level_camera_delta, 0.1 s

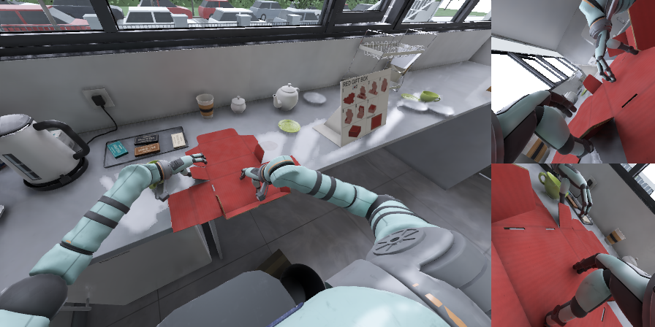R 43 516 355, -1 100 3, -66 -3 75, 81, tips 16 -8 104, 18 89 104, 3 90 106. L -155 480 404, 38 81 45, -66 58 -48, 53, tips 12 -5 104, 18 -70 105, 4 -70 105. Base. Head -25 42. Camera 1380, 4 74 67, 100 -5 0

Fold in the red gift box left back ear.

R500511500499501502500t498501499i500500500m500499499 L516484501498510504488t501488500i500507500m500504499
